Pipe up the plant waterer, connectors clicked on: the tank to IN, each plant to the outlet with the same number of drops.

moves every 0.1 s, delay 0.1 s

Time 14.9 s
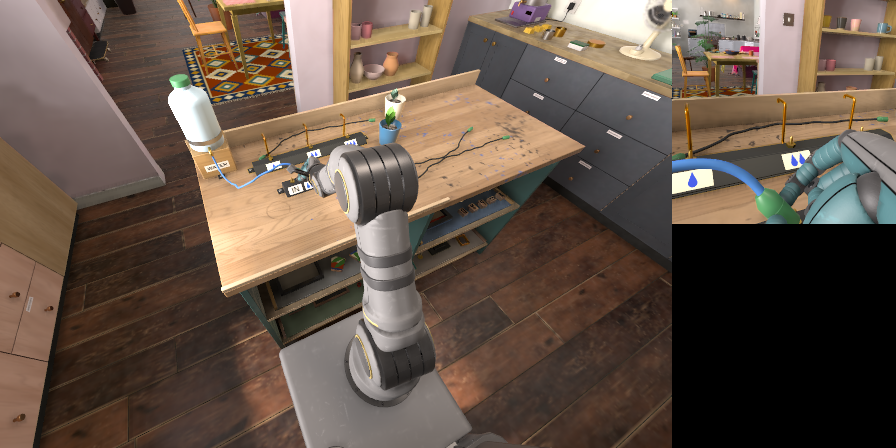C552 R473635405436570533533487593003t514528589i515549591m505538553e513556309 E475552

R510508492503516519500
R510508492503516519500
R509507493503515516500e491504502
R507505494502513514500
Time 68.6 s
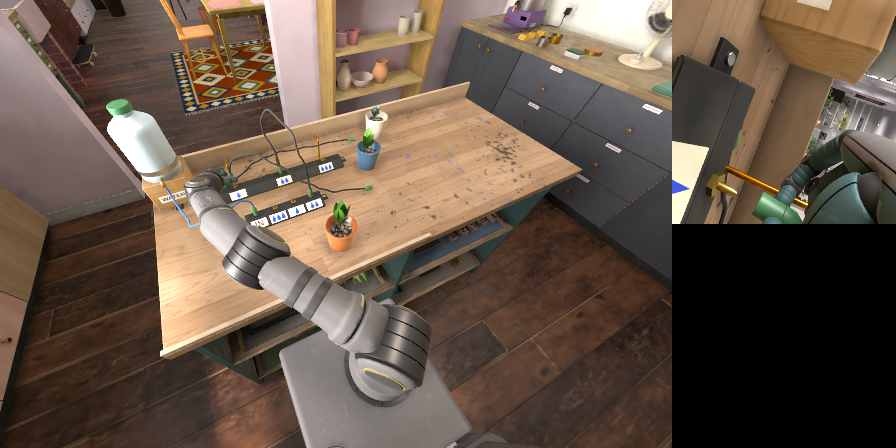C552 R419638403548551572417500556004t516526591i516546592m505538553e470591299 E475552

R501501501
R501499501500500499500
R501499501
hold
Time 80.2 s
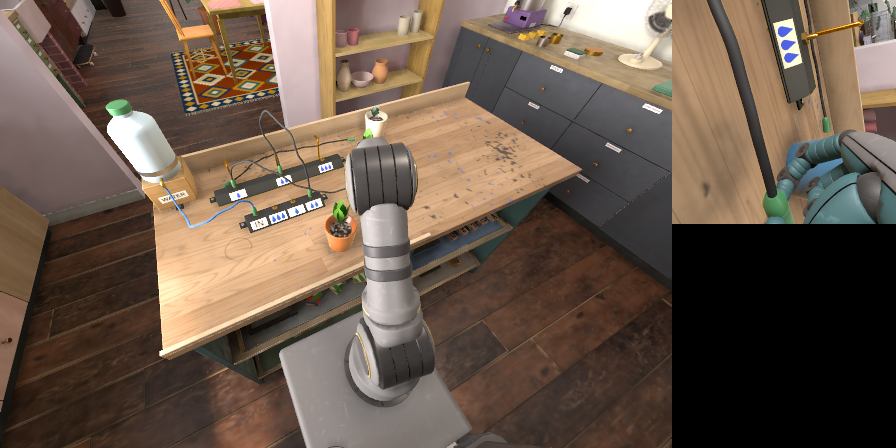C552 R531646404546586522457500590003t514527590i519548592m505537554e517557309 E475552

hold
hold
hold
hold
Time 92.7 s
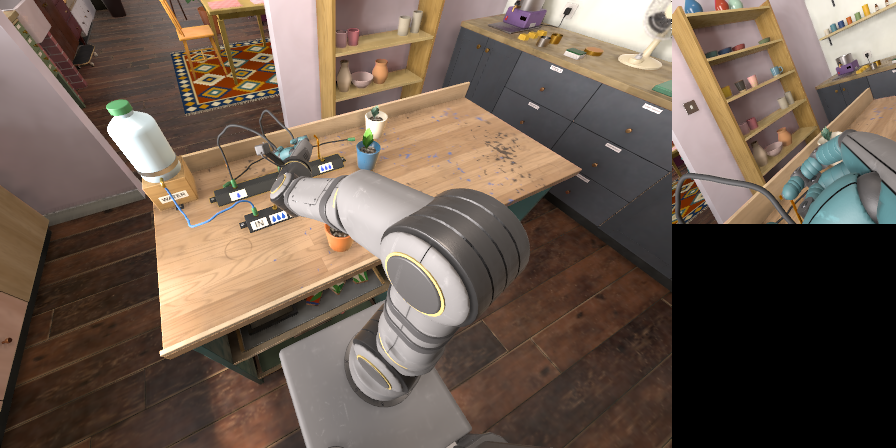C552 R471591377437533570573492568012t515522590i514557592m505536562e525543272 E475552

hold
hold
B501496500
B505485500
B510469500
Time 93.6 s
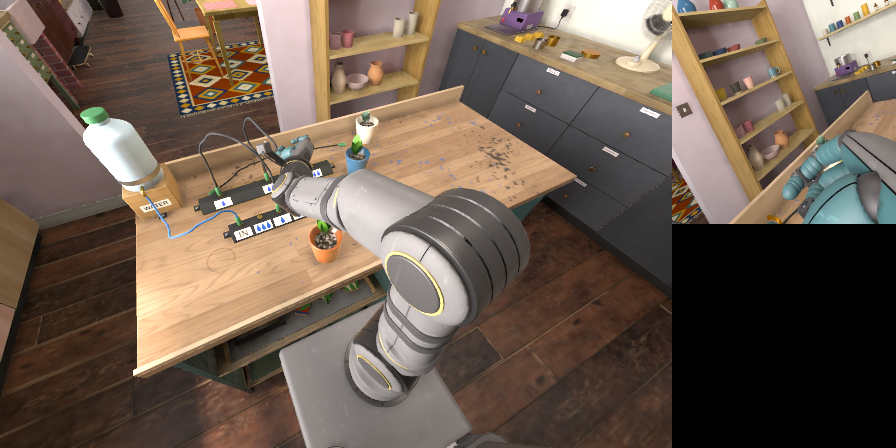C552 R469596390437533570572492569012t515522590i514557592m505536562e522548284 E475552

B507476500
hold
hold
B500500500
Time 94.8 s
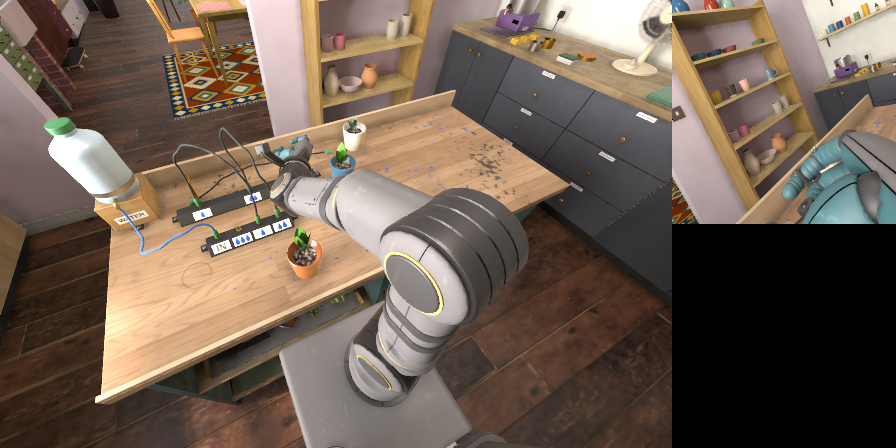C553 R468594380437533570572492568012t515522590i514557592m505536562e521546275 E475552

B503491500
B503491500
B503490500
B503490500
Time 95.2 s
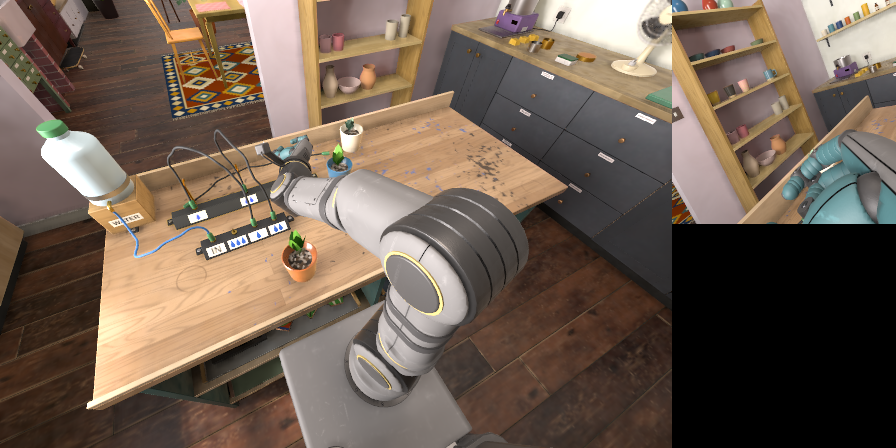C552 R470595383437533570572492569012t515522590i514557592m505536562e524547278 E475552

R501500500 B503489500
B503489500
B504489500
B504489499
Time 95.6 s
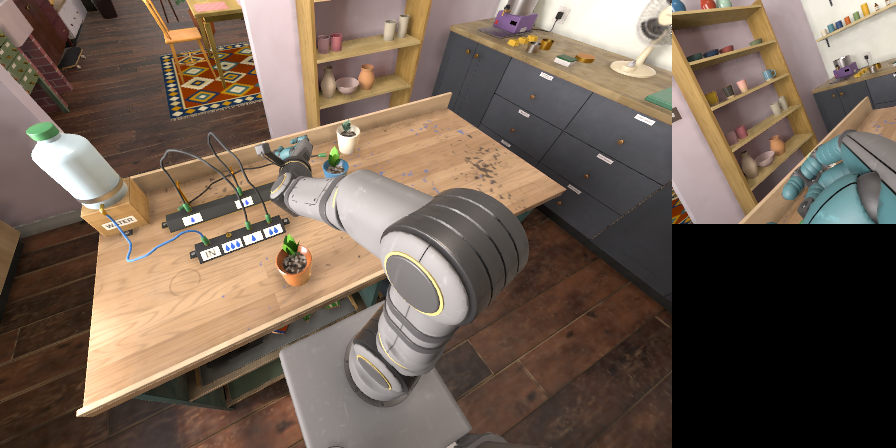C552 R472590384437533570572492569012t515522590i514557592m505536562e526542279 E475552

B504489499
B503489500
B503489501
B503490500
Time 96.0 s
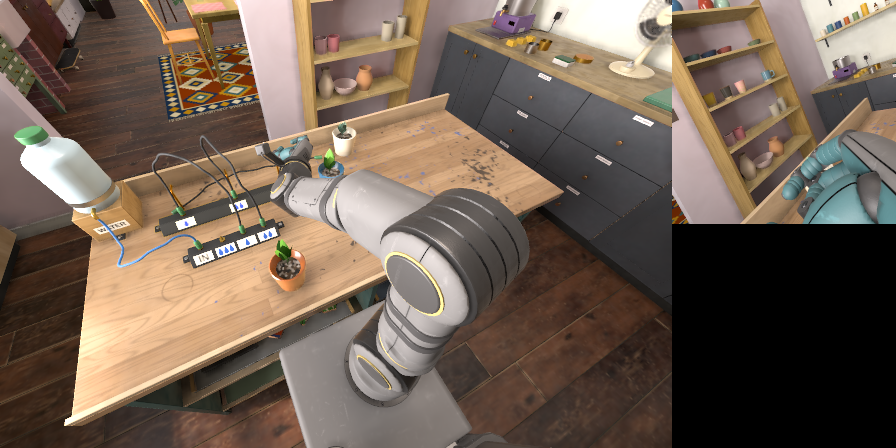C552 R471593384437533570572492569012t515522590i514557592m505536562e524545279 E475552

B503490500
B503491500
B503491500
B503491500
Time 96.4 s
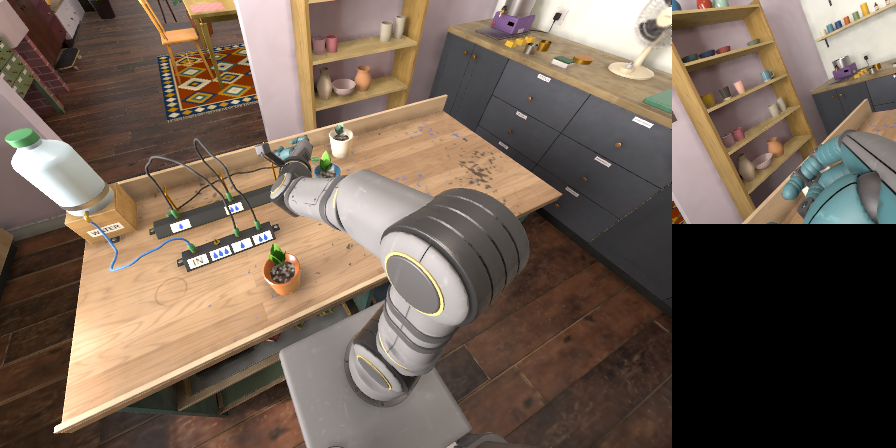C552 R470598380437533570573492568012t515522590i514557592m505536562e523549274 E475552

B502492500
B502493500
B502494500
R500500501 B502494500
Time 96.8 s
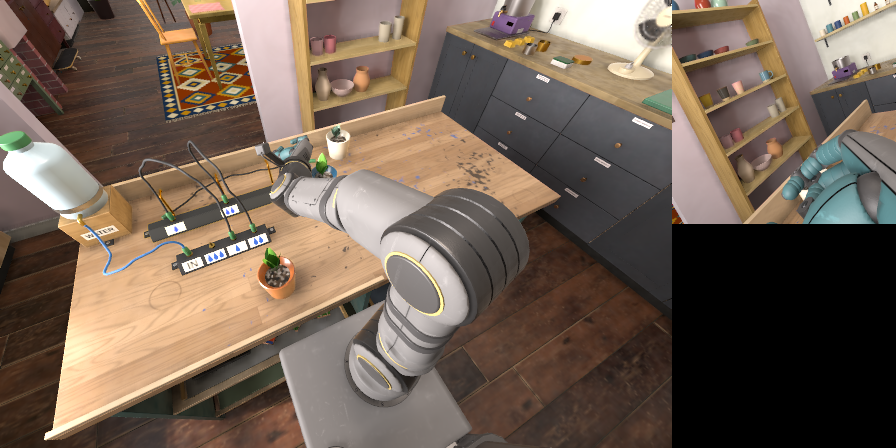C553 R472597384437533570572492568012t515522590i514557592m505536562e525548279 E475552

B501495500
B501496500
hold
B501498500
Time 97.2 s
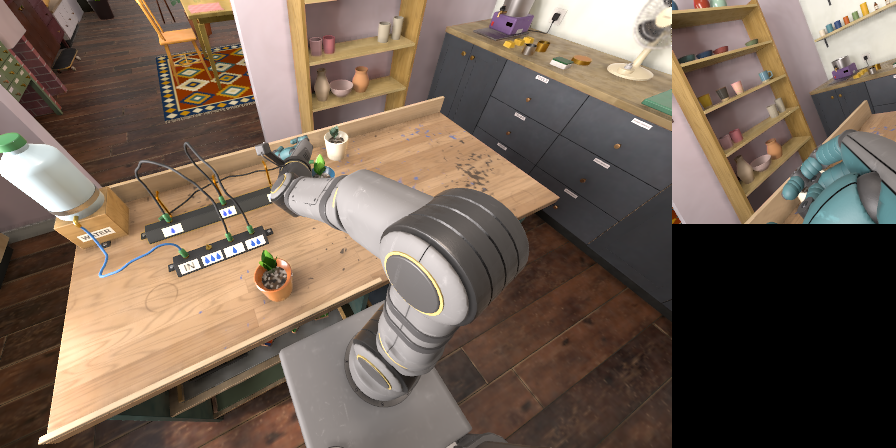C552 R470593382437533570572492569012t515522590i514557592m505536562e524545277 E475552

hold
hold
hold
hold
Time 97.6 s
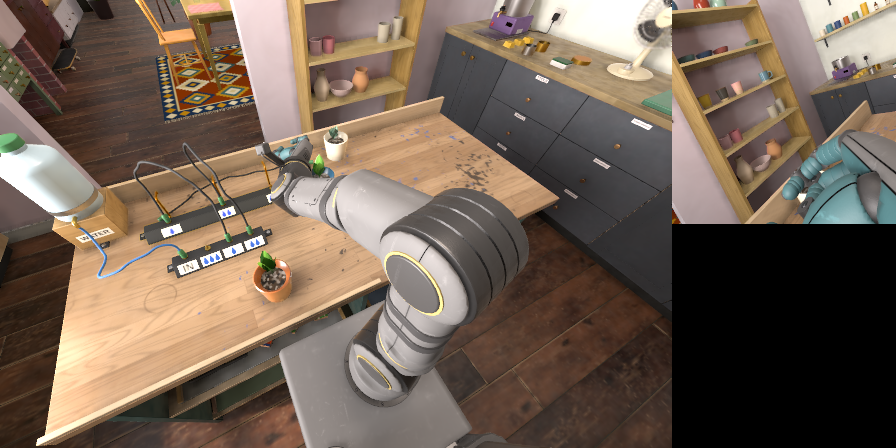C552 R469593382437533570572492569012t515522590i514557592m505536562e523545277 E475552

hold
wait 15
R499501503500499499500t499498500i500501500
R498502505501498498500
R495504510502495495500
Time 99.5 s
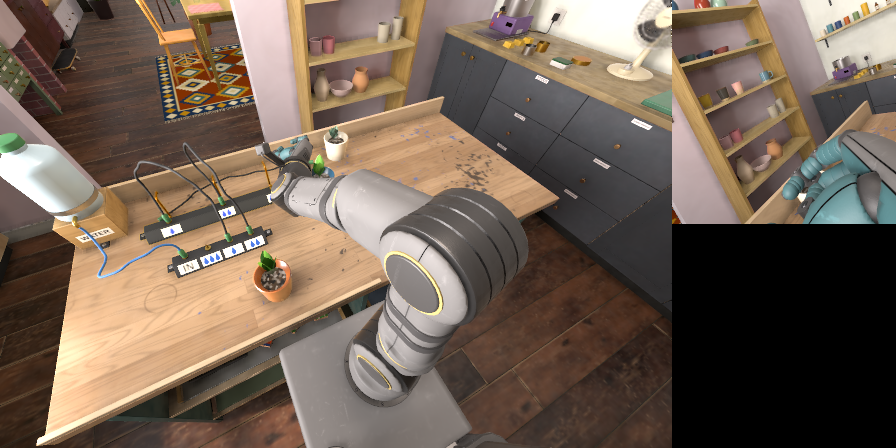C552 R469593383436533570571491569013t514521590i514558592m505536562e524545277 E475552

R492505515503492493500
R488508521504489489500
R486510525505487487500
R484511529506485485500
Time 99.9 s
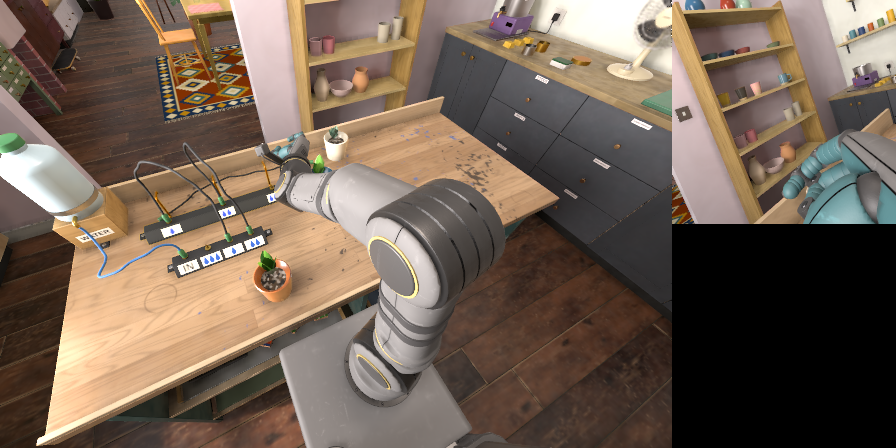C552 R466595387433537565564483575014t514521590i514558592m505536562e521545281 E475552

R483512530506484484500
R481513530506483482500
R482515529505484482500
R481516527504485481500
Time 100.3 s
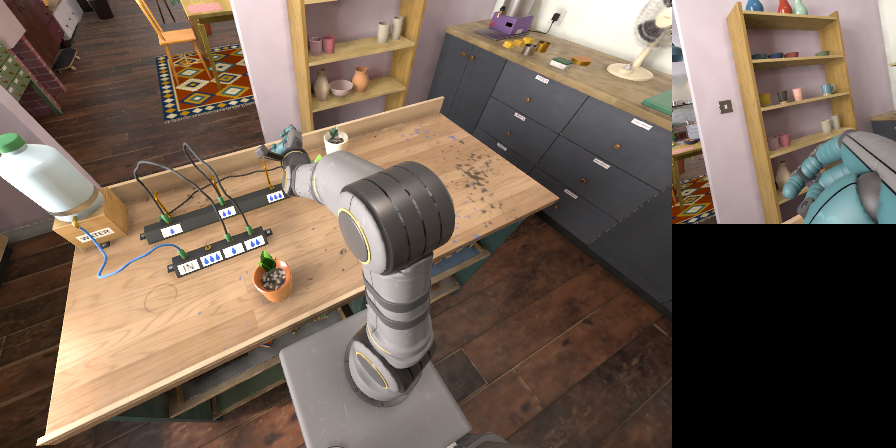C552 R460599396430545556546468583014t514521590i514558592m505536562e514547289 E475552

R481516526503487480500
R481517525502488479500
R481517524502488478500
R481518523501489478500
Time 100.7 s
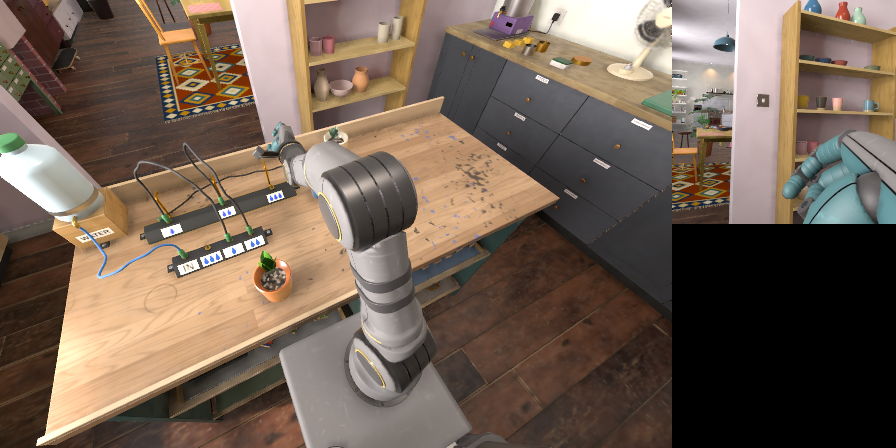C552 R455604403433556548527458587014t514521590i514558592m505536562e509551297 E475552

R482518523501489478500
R484519523501490478500
R488519524500490477500
R493520524500492477500
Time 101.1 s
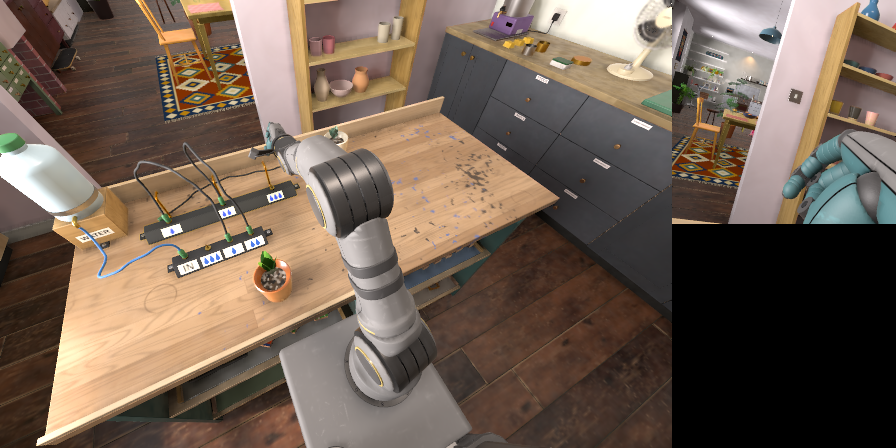C552 R449612411445573541503453588014t514521590i514558592m505536562e505555305 E475552

R499520524499493477500
R505522524499495476500
R510523525499496476500
R514524525499498476500
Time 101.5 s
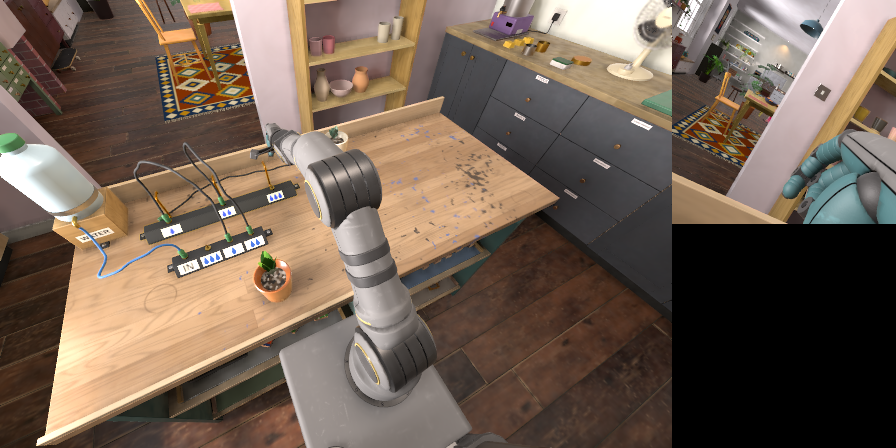C552 R449619418463585537484455588014t514521590i514558592m505536562e503561312 E475552

R516524525498498476500
R516524525498498476500
R518524525498499475500
R521525526498500475500
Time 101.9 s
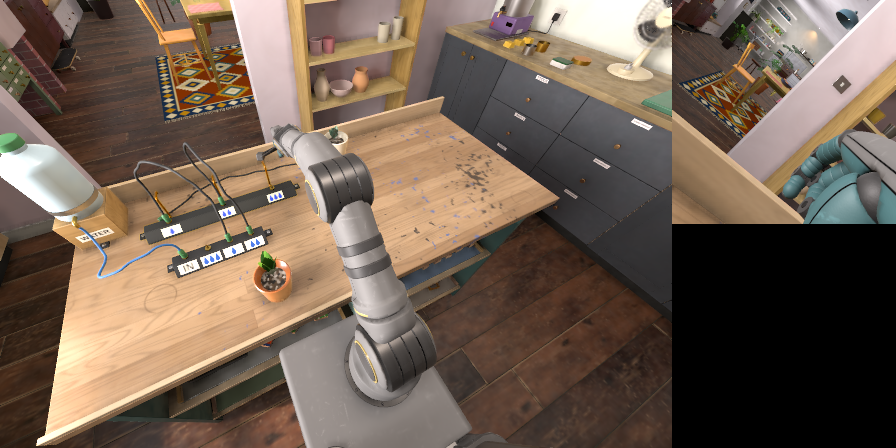C552 R453626425483592535472462588014t514521590i514558592m505536562e502567319 E475552

R523525525499501475500
R525526525499501476500
R527526525499502476500
R529526525499502476500
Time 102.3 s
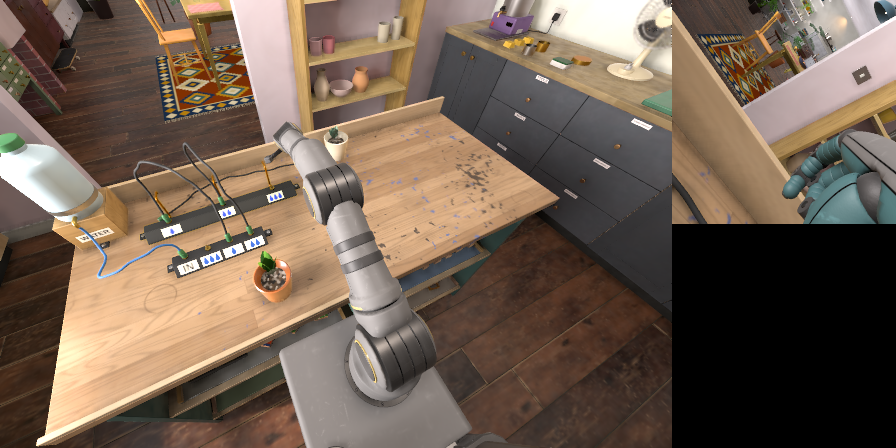C552 R461634433509594533463472589014t514521590i514558592m505536562e499577326 E475552

R528524525499503477500
R525522522499502480500
R521518519500502483500
R517513513500502488500
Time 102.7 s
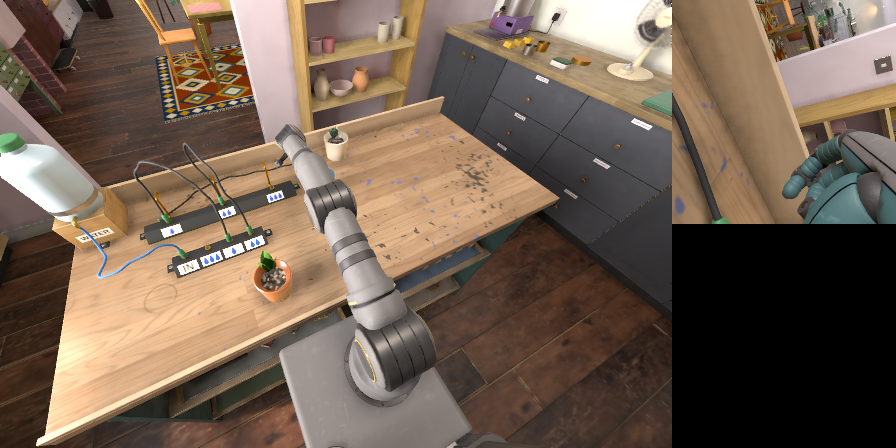C552 R471643442535588531459485590014t514521590i514558592m505536562e498592332 E475552

R512509508500502492500e503551507
R508505503500501495500e503537505
hold
R502500500
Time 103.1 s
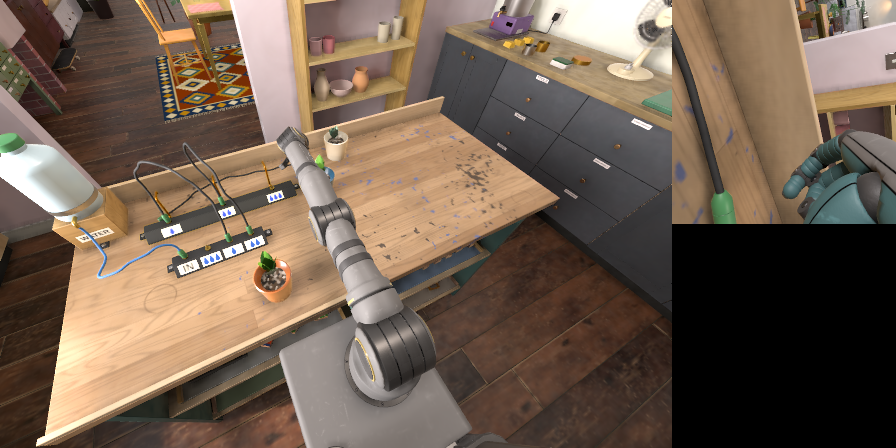C552 R475646444544585530459489591014t514521590i514558592m505536562e498608335 E475552

hold
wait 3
R500503501500499500500
R501508502500498501500
R501517503500496501500
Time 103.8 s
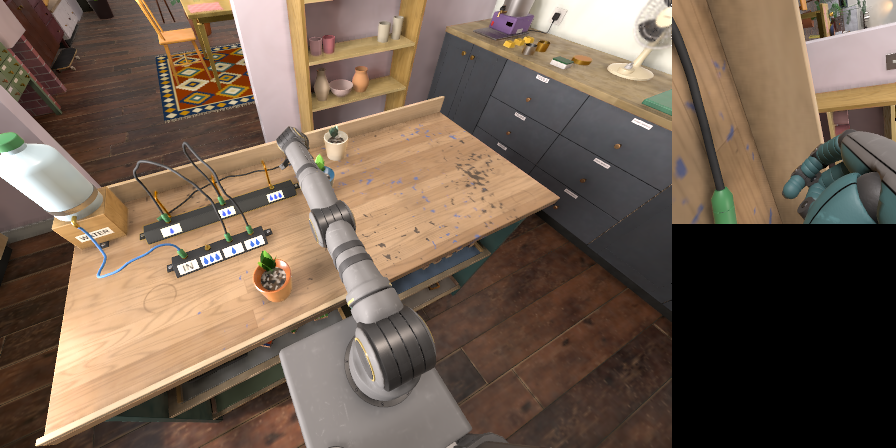C552 R475646444544584530459489591014t514521590i514558592m505536562e499610335 E475552

R502523504500496501500e503503501
R502525503500496500500e504507501
R502522502500497500500e502500502
R502517500e503505501
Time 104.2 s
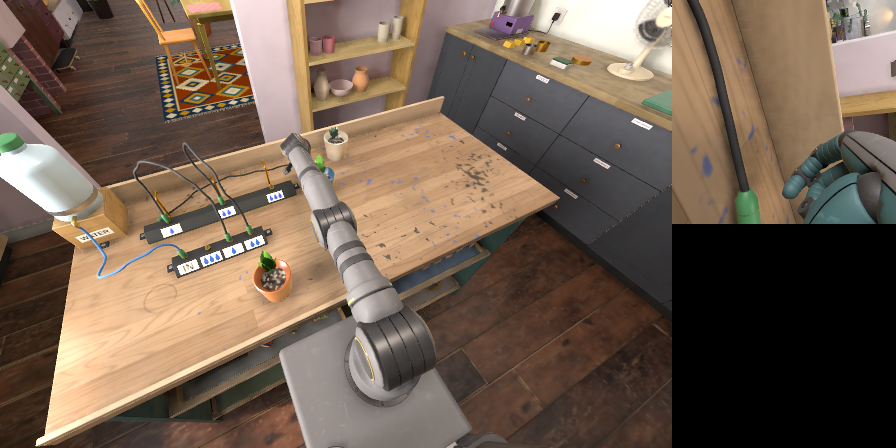C552 R476652446543585532456488589014t514521590i514558592m505536562e499611336 E475552

R502511500e502507501
Re502508500
hold
hold
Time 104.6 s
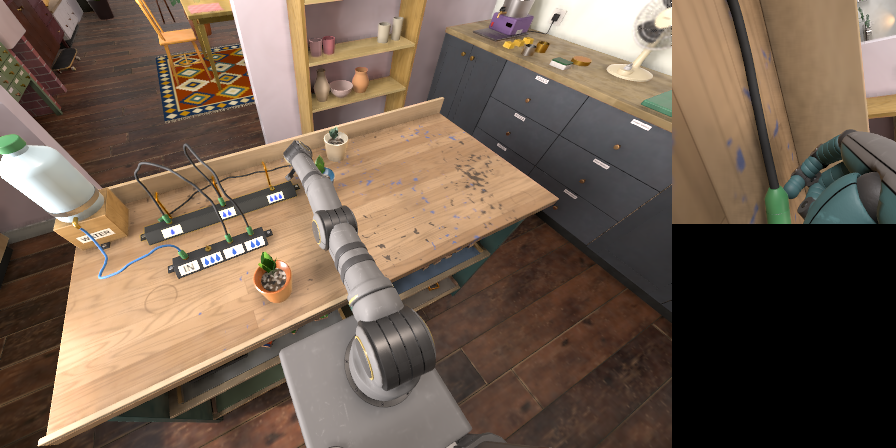C552 R476658446542585533454489588014t514521590i514558592m505536562e500614336 E475552

hold
hold
R500500500t500502501i500497500
Rt501505501i501495500
Rt501504500i501495500
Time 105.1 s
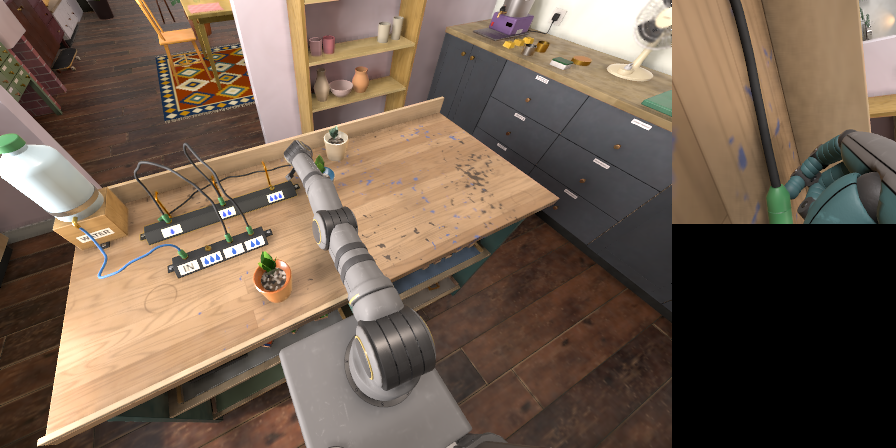C552 R476657446542585533454489588014t514521590i514558592m505536562e500614336 E475552

Rt501503500i501495500
Rt501502500i501495500
Ri500495500
Rt500501499i500496498
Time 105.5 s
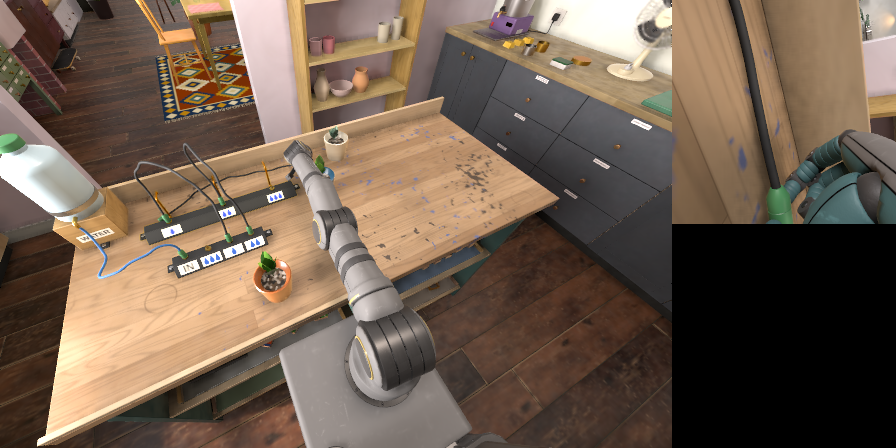C552 R476657446542585533454489588006t514525591i515551592m505536562e500614336 E475552

Rt501510495i502489493m500500498
Rt503518490i504483488m500500497
Rt502514493i502489493
Rt502511495i501491496m500500497
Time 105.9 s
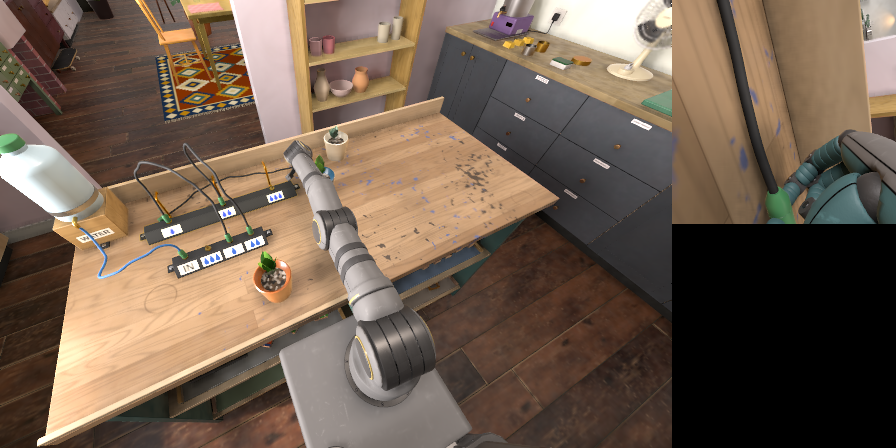C552 R476658446542585533454489588004t514526590i516548590m505536560e500614336 E475552

R500497500t502510496i500492497e501495500
R500493500m500500497e499489501
R500487500i502491496e500487501
R500482501e499491500
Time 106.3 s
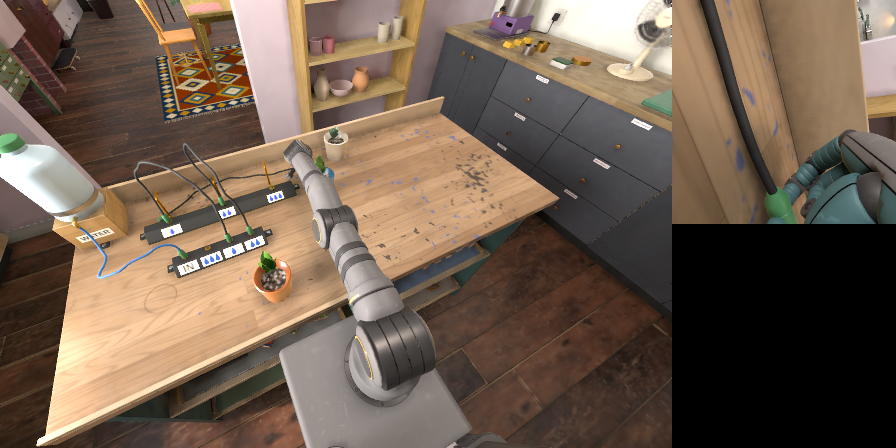C552 R476657446542585533454489588003t514527590i515548591m505537557e500613336 E475552

R500478501m500500498e500494500
R500478500e499495501
R500480500
R500485500m500501498
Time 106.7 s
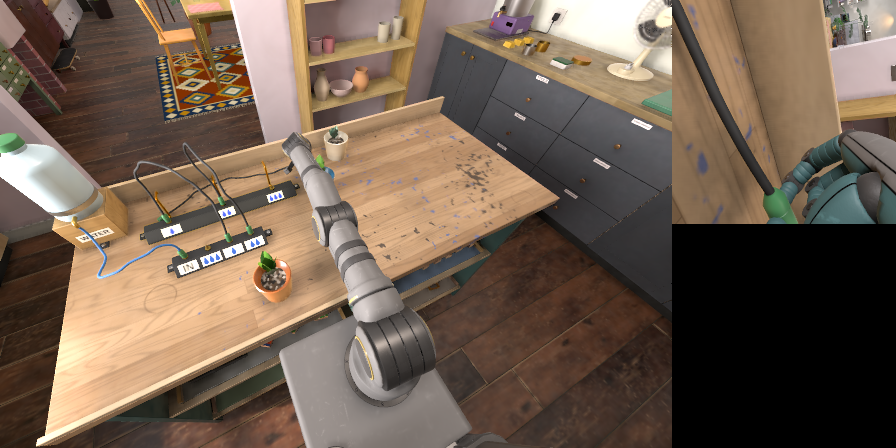C552 R476650446542585533454489588003t514527590i517548592m505537554e500610336 E475552

hold
R501496500
hold
hold
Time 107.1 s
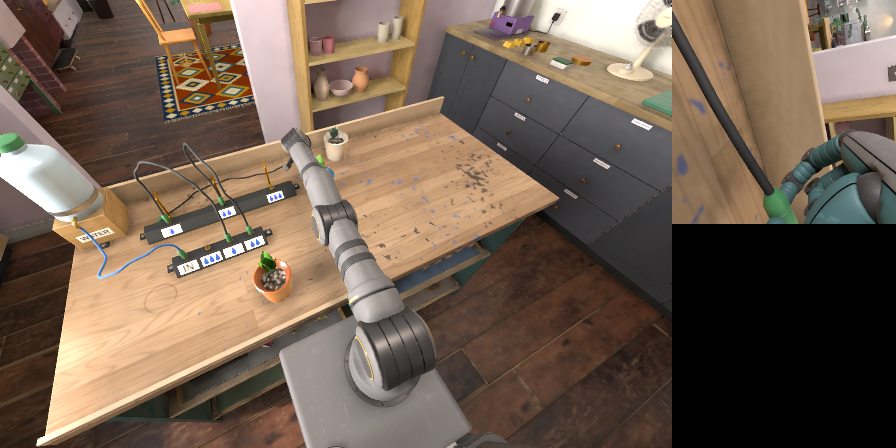C552 R476647446542585533454489588004t514527590i517548592m505537553e500609336 E475552

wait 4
R500499500
hold
hold
hold
R503496500
R505492500500501500500e503478498
R511483500501502500500e504466499
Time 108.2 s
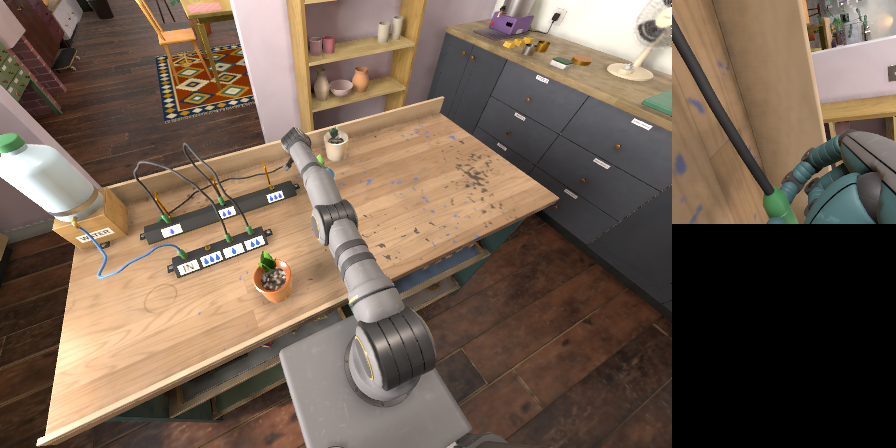C552 R476647446542585533454489588004t514527590i517548592m505538553e500609336 E475552

R516474500
R524465501502503501500
R529455501502504501500t503509495
R535447501503505501500
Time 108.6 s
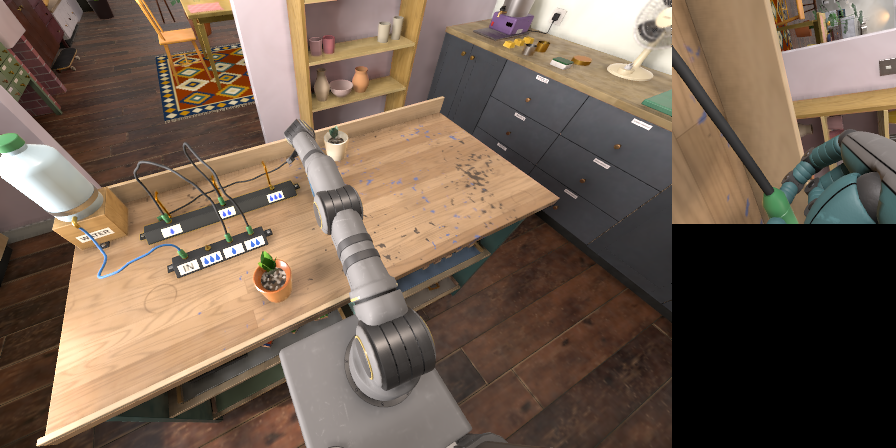C552 R481639446543584533456487589004t514527590i517548592m505538553e502598335 E475552

R537442501503506500500
R541439501503506500500
R542440501504506500500
R546443501506505501500
